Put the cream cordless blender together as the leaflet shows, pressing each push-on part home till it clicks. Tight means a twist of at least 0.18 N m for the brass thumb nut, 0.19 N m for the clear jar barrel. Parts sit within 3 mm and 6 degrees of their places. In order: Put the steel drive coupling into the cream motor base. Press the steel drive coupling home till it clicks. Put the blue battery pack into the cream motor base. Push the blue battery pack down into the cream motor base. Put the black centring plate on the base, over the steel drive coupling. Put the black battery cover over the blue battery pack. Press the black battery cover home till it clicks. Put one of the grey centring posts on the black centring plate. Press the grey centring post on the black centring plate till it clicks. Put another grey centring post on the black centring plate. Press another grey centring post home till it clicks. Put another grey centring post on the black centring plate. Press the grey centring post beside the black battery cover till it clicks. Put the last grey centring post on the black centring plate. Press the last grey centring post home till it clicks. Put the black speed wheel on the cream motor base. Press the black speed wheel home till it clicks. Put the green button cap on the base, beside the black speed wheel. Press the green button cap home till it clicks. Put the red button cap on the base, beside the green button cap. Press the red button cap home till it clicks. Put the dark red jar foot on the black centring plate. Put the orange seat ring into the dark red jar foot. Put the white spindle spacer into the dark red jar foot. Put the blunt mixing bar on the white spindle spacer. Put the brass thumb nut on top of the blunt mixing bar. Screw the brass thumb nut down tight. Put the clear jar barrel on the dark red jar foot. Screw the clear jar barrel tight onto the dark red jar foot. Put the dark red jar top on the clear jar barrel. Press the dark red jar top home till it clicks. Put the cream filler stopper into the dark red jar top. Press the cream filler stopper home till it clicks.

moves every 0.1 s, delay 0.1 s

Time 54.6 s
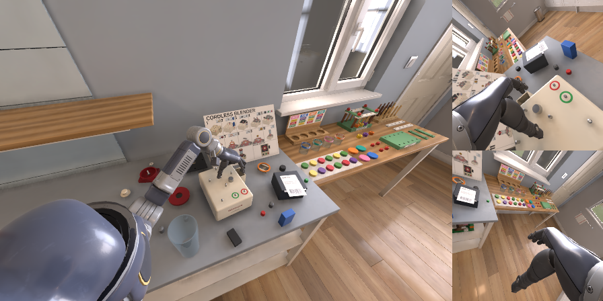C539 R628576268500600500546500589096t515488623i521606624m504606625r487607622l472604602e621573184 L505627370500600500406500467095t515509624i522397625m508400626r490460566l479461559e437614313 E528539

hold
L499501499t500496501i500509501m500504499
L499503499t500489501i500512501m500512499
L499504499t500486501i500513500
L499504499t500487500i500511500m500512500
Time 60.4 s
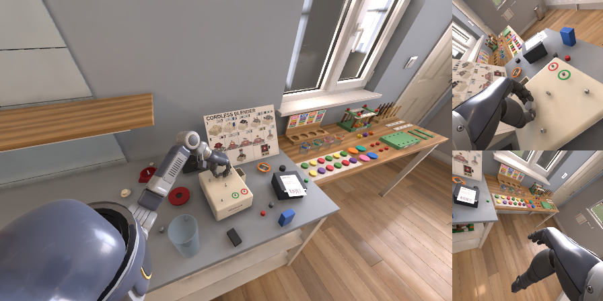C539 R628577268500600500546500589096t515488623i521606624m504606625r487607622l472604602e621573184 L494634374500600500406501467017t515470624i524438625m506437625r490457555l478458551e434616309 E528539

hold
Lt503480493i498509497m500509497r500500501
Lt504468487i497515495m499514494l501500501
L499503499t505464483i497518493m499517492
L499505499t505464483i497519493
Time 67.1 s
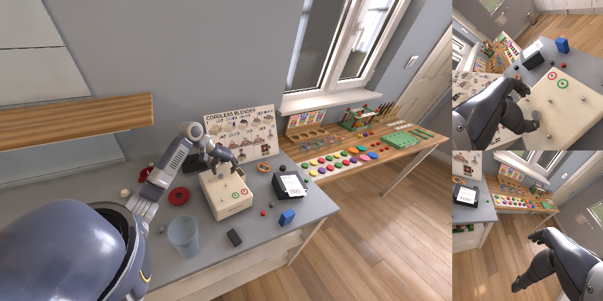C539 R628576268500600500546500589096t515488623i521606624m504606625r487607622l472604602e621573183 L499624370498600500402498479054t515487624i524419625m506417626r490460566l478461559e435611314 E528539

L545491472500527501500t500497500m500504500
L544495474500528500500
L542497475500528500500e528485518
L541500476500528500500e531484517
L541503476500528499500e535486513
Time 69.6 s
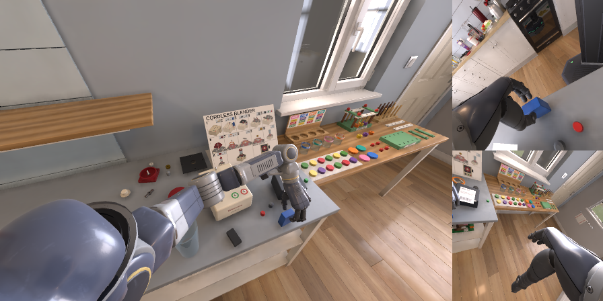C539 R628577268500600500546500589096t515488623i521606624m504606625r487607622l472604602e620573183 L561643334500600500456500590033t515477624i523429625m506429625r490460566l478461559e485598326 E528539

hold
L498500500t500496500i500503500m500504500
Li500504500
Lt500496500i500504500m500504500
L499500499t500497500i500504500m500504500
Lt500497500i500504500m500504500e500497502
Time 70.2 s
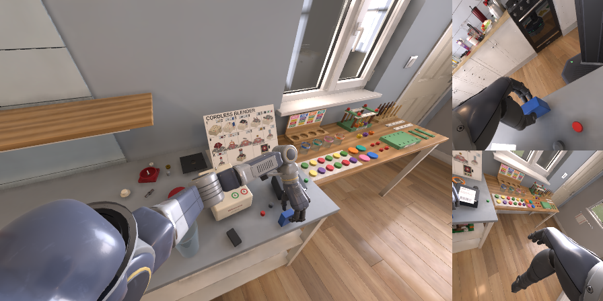C539 R628577268500600500546500589096t515488623i521606624m504606625r487607622l472604602e620573184 L561644334500600500456500590029t515475624i523431625m506432625r490460566l478461559e485598326 E528539

Lt500497500i500504500m500504500
Lt500497500i500504500m500504500
Lt500501500i500505500m500500501
Lt500494499i500503499m500503499r500500499
Lt501485496i499505498m500506497r500500497l500500498
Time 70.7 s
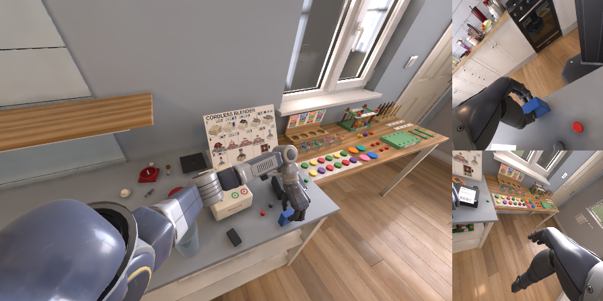C539 R628576268500600500546500589096t515488623i521606624m504606625r487607622l472604602e620573184 L561644334500600500456500590022t515473624i524436626m506436626r490460566l478461559e485597326 E528539

Lt502478493i499508497m499509496l501500497
Lr500500497
L499497500t502480494i499510497m499510496r500500497l501499498
L498484500499497499500r500500497l501499498
L497470502499494499500r500500497l500500498
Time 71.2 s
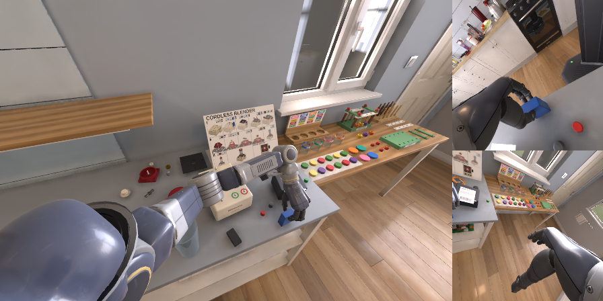C539 R628576268500600500546500589096t515488623i521606624m504606625r487607622l472604602e620573183 L561644334500600500456500590019t515471624i524436625m506436625r490460562l479460556e485597326 E528539

L489460513497490498500i498510497r500500497l500500498
L481458525495487497500
L474468540493484496500r500499497l500499498
L471480549492483494500e478491510
L474482553493481494500e481488509
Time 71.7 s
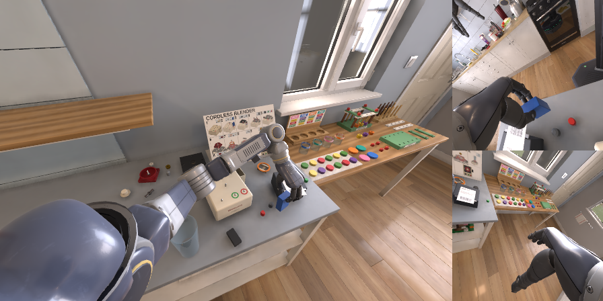C539 R628576268500600500546500589096t515488623i521606624m504606625r487607622l472604602e620573184 L554625345506600493438509578019t516471624i523436625m506436625r491460558l479460553e476594331 E528539

L478480554495478495500r499499499l500499499e485485509
L483476552498474497500
L486473548500471499500
L486473543501470502500r500498499l500500499
L484475538502469505500
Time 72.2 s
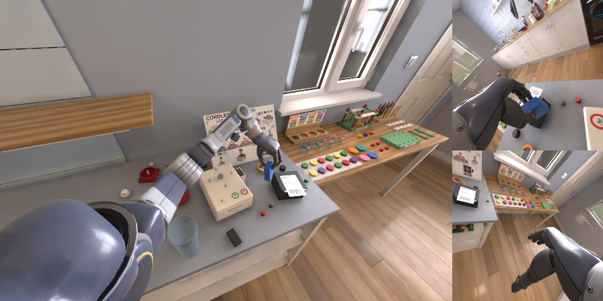C539 R628577268500600500546500589096t515488623i521606624m504606625r487607622l472604602e620573183 L543614374518598491411520542019t515471624i523436625m506436625r490459557l478458552e467588335 E528539

L476480529502470506500
L466487520501470507500
L458498506500470508500e461512493
L455508494499472508500e458517488
L464519491498476506500
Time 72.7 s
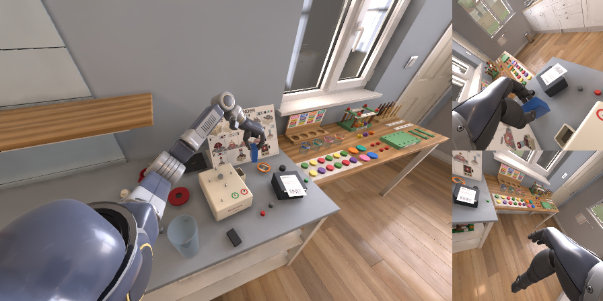C539 R628577268500600500546500589096t515488623i521606624m504606625r487607622l472604602e620573183 L527606388507600501401507486019t515471624i523436625m506436625r490457556l478458551e451588334 E528539

L476525492499481504500
L489524495499488502500
L497519498499493501500
L500510499
hold
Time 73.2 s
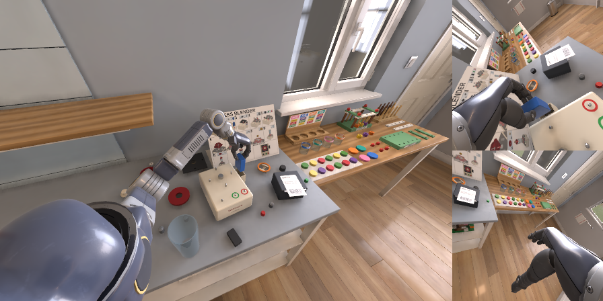C539 R628576268500600500546500589096t515488623i521606624m504606625r487607622l472604602e621573183 L516618385501600500411500455019t516471624i523436625m506436625r490457556l478458551e441599327 E528539

hold
L500505498
L500511499t501480494i499511497m500509497
L500512499501501499500
L500509499
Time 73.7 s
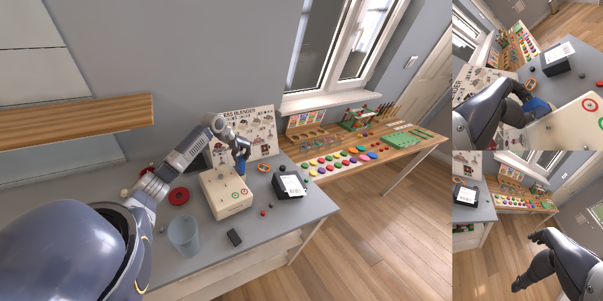C539 R628576268500600500546500589096t515488623i521606624m504606625r487607622l472604602e620573183 L516621385500600500411500455019t515471624i524436625m506436625r490457556l478458551e441600326 E528539

L500508499
L499509499
L499515498
L499520499
L499521499e499506495
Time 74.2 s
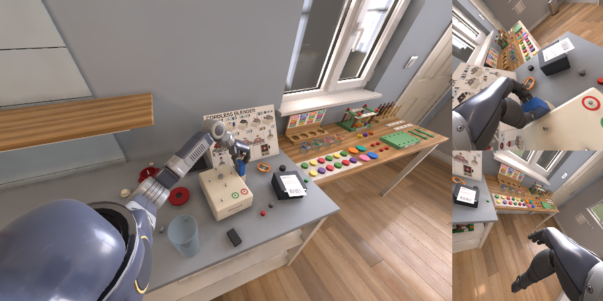C539 R628576268500600500546500589096t515488623i521606624m504606625r487607622l472604602e620573184 L516627385502600501410502456019t515471624i524437625m506436625r490457556l478458551e441604323 E528539

L499518499
L499513499
L499508499
L499504498
hold
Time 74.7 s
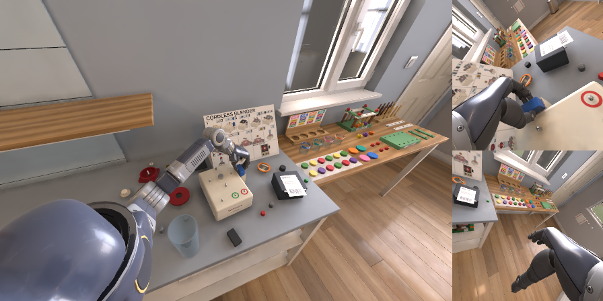C539 R628577268500600500546500589096t515488623i521606624m504606625r487607622l472604602e621573184 L516635386501600501410502456019t515471624i524437625m506436625r490457556l478458551e441606321 E528539

hold
Lt502485495i498508497m500507497
L499499499t501495499i499503499m500503499
L499498499t500501500i500499500m500499500
L499496499t500502500i501498500m500498500
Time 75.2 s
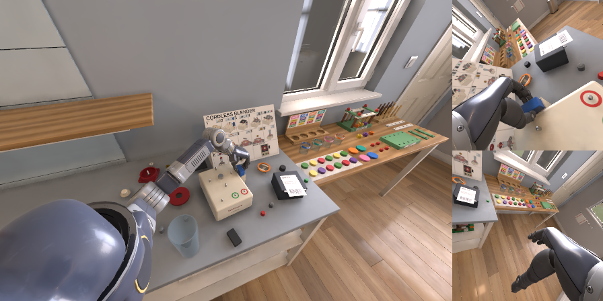C539 R628577268500600500546500589096t515488623i521606624m504606625r487607622l472604602e620573183 L516635385501600500410501456021t515472624i523436625m506436625r490457556l478458551e441607321 E528539

L499493499t500503500i501497500m500497500
L499489499t500504500i500496500m500496500
L500488500i500495500m500496500r500502504l500501504
L503489502r500501504l500501503
L506494504r500502507l501502506
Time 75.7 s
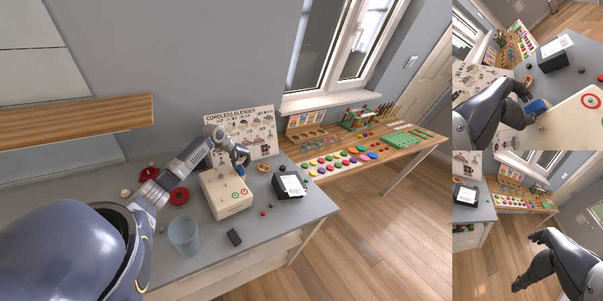C539 R628576268500600500546500589096t515488623i521606624m504606625r487607622l472604602e621573184 L517630386501600501410501456031t515476624i524430625m506430626r490458558l478459553e441605322 E528539

L509498505l501501503
L511500505500500501500i499500500r500500503l500500503
L510500505r500500502l500500502
L506503503r500500502
L501507501
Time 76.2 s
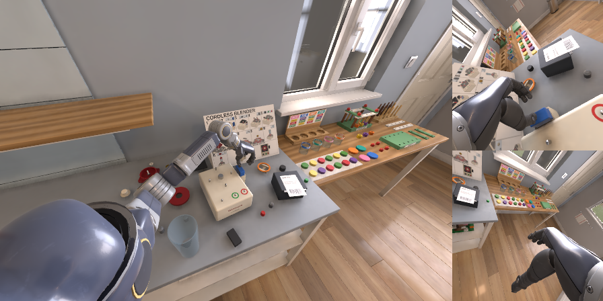C539 R628577268500600500546500589096t515488623i521606624m504606625r487607622l472604602e620573183 L522630388500600500410500456032t515477624i523429625m506430626r490459564l478460558e446602326 E528539

L499509499r500500502l501500501
L498509499
L498511499
L498511499
L498511499t501501501
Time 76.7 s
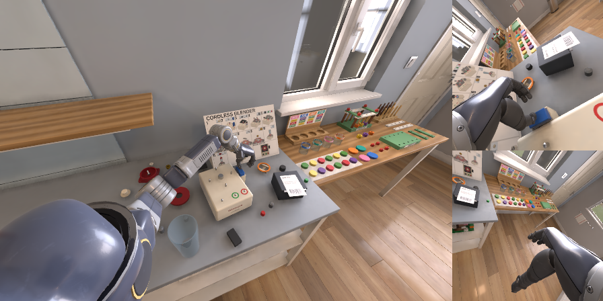C539 R628577268500600500546500589096t515488623i521606624m504606625r487607622l472604602e620573184 L522635389500600500410500456031t514476624i523429625m506430626r490459566l479460559e446604325 E528539

L498510499l500501501
L498511498t501502501
hold
hold
L499505499t502508501i500496500m500496500
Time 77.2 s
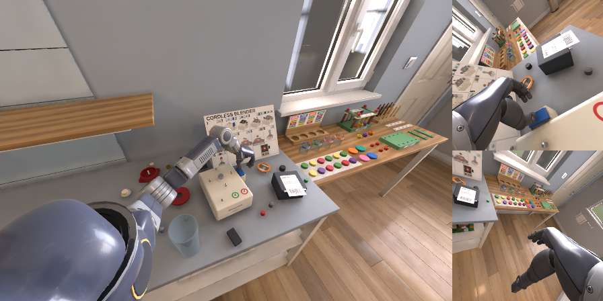C539 R628577269500600500546500589096t515488623i521606624m504606625r487607622l472604602e621573185 L522635390500600501410500456031t514475624i523429625m506430626r490459566l479461560e447604326 E528539

L498498498t502518500i500488500m500487500
L497485498500498499500t502525500i500485500m500485500e494494503
L492473499500494499500t501519499
L475470501500488500500t499504500
L458474504500482501500t499496500
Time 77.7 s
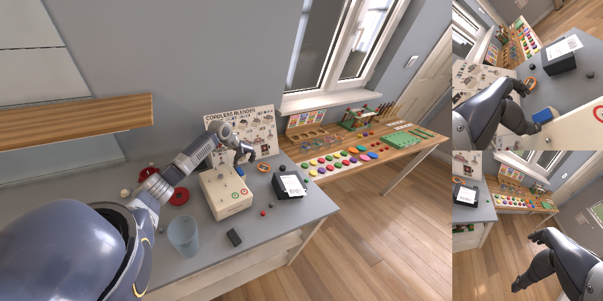C539 R628576268500600500546500589096t515488623i521606624m504606625r487607622l472604602e620573183 L519628388500600500413500450069t516498624i523414625m507415626r490459566l479461560e444602325 E528539

L449483506499478501500
L446491508498475501500
L445497510498473501500e478503488
L446501511498473501500
L449507512499473501500
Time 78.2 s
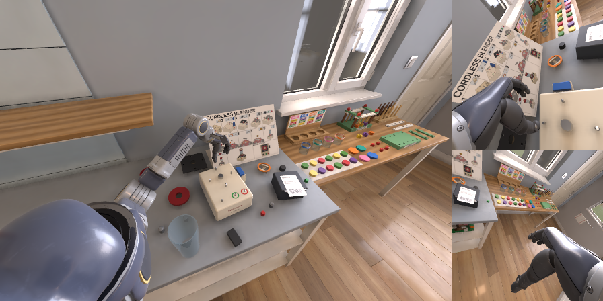C539 R628576268500600500546500589096t515488623i521606624m504606625r487607622l472604602e621573183 L491621393499600497445497416064t515493624i523414625m507414625r490459566l479461560e432603320 E528539

L453513515500472501500
L460521521501472500500
L467527526501472500500e503504498
L471530532502472500500e507500504
L473529536502473501500
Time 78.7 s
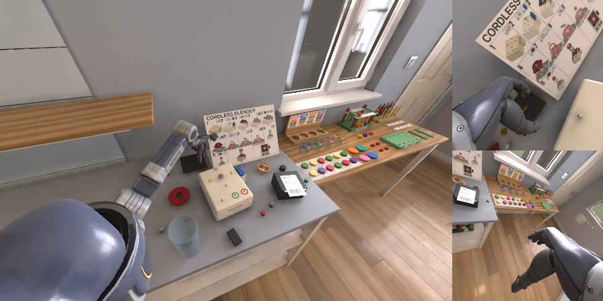C539 R628576268500600500546500589096t515488623i521606624m504606625r487607622l472604602e621573184 L468632404501600497497497400064t515493624i523414625m507414625r490459566l479461560e429607315 E528539

L471523539502476501500
L468517540502479501500
L471513534502486500500
L477510526502493500500
L485511516501497501500
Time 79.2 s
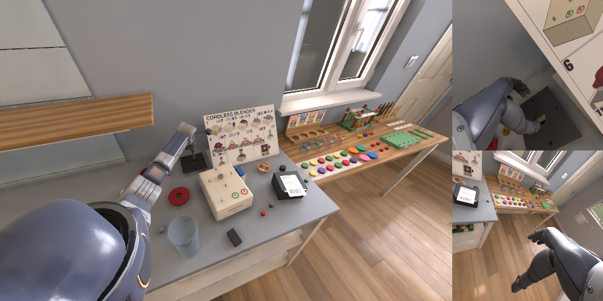C539 R628577268500600500546500589096t515488623i521606624m504606625r487607622l472604602e621573183 L451643424501600500534499406064t515493624i523414625m507414625r490459566l479461560e436601323 E528539

L494512507
L499507502
hold
L500499499
hold
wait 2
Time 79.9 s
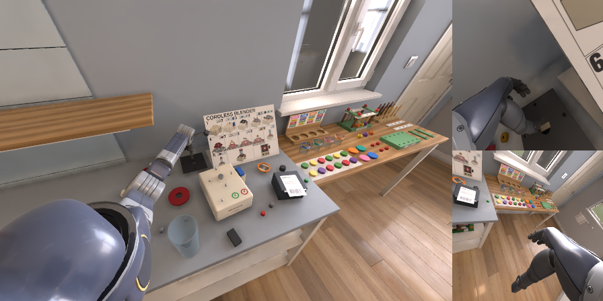C539 R628576268500600500546500589096t515488623i521606624m504606625r487607622l472604602e621573183 L448648427500600500535500406064t515493624i523414625m507414625r490459566l479461560e439599325 E528539

hold
L501500499
hold
L500499499
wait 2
L499505499t500497500i500501500m500502500
L499511499t500490500i500505500m500505499r500500498l500499498
L499514500t500496500i500502500m500502500r500500499l500499500
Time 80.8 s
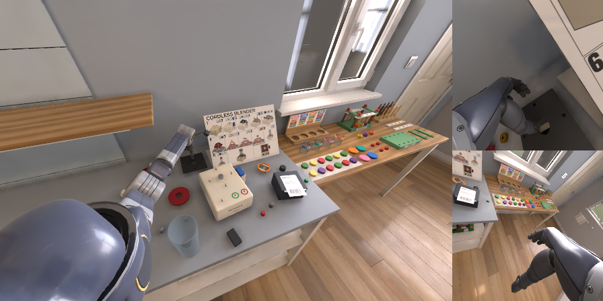C539 R628576268500600500546500589096t515488623i521606624m504606625r487607622l472604602e621573183 L448648427500600500535500406064t515493624i523414625m507414626r490459566l479461560e439599326 E528539

L500514500t500501500m500499500r500501500
L500512499l500500501
L500508498m500499500r500500501
hold
L499500499
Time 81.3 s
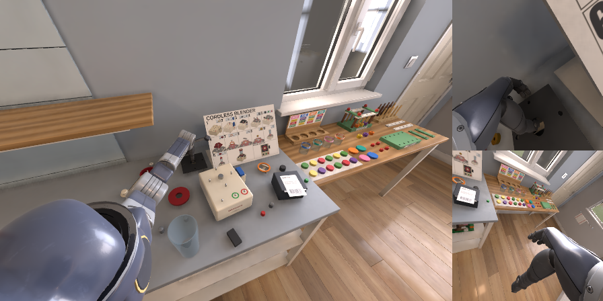C539 R628576268500600500546500589096t515488623i521606624m504606625r487607622l472604602e621573183 L448656428500600500535500406060t515491624i523416625m507416625r490460566l478461560e441600325 E528539

hold
hold
Lt500496500i500504500m500504500
L500500499t500495500i500505500m500505500
Lt500495500m500505500
Lt500496500i500505500m500505500
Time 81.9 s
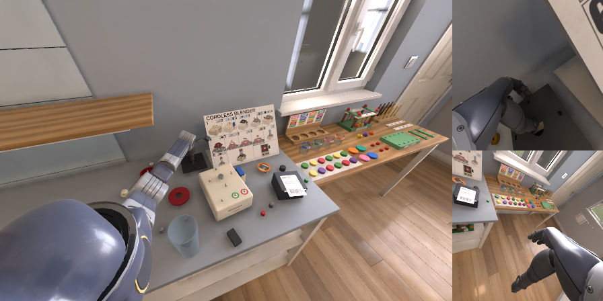C539 R628576268500600500546500589096t515488623i521606624m504606625r487607622l472604602e621573183 L448656428500600500535500406053t515487624i523420625m506419625r490460566l478461560e441600325 E528539

Lt500496500i500505500m500505500
Lt500501500i500505500m500505500
Lt500496500i500501500m500501500r500500499
Lt500488499i500503500m500503499r500500497l501500498
Lt501480497i500505499m500505498
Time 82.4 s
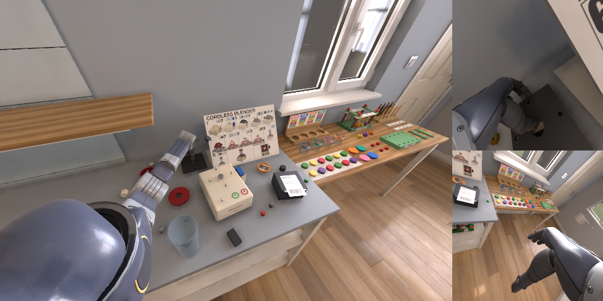C539 R628576268500600500546500589096t515488623i521606624m504606625r487607622l472604602e621573183 L448656428500600500535500406048t515487625i523423626m507423626r490460566l478461560e441600325 E528539

Li499507499m500507498r500500497l501500497
Lt501482497i499510499m499511498r500500497
Li499511498r500500497l501500497
Lr500500497e498496502
Lr500500497l500500498e494492503
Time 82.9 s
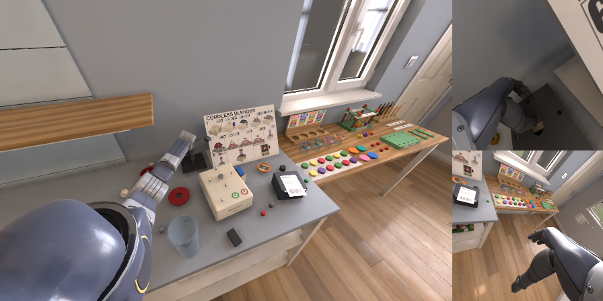C539 R628576268500600500546500589096t515488623i521606624m504606625r487607622l472604602e621573183 L448656428500600500535500406046t515484624i523423626m506423626r490460561l479461556e441600325 E528539

Ll500500498e492490504
Lm500509498r500499497l500500498e492489504
Le493488504
Li499509499l500499498e494487505
Le494486505
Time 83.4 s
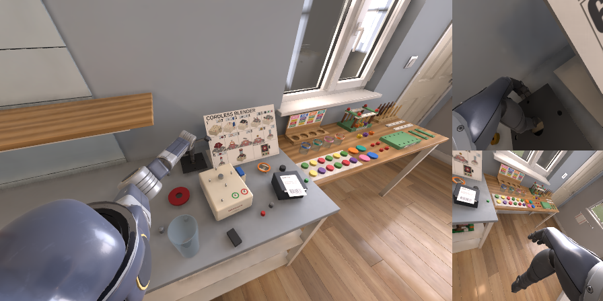C539 R628576268500600500546500589096t515488623i521606624m504606625r487607622l472604602e621573183 L448656428500600500535500406046t515485625i523424625m506424626r491459557l479460553e436595327 E528539

Lr499499499e495486505
Le496486505
Lr499499499l500499499e497487504
hold
hold
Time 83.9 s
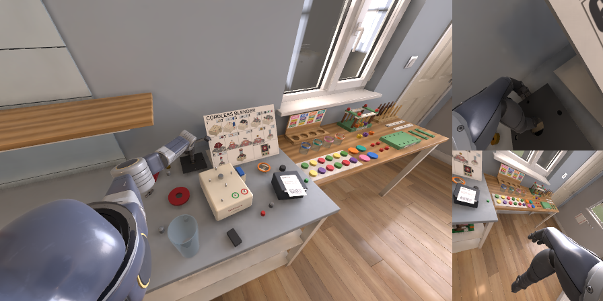C539 R628576268500600500546500589096t515488623i521606624m504606625r487607622l472604602e621573183 L448656428500600500535500406046t515484625i523423626m506424626r490458556l478459551e433588329 E528539

L500497499
L500488497500499500500
L500476494501498500500
L502466484503496501500e476488492
L504461474505492502500e472487490
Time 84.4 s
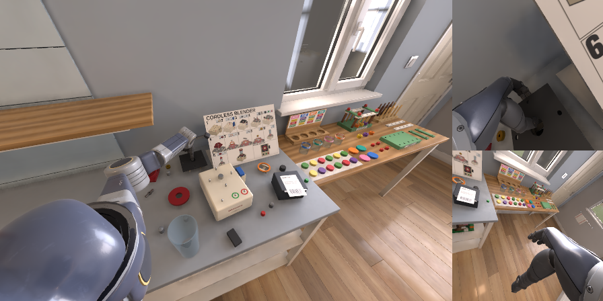C539 R628576268500600500546500589096t515488623i521606624m504606625r487607622l472604602e621573183 L449649426500600501538501407046t515484625i523423626m506424626r490458556l478459551e430586328 E528539

L505461470507488503500e477489490
L507464469507487504500e486492494
L510465470507486504500e493492498
L512466469507486504500e498490502
L516466469505489504500
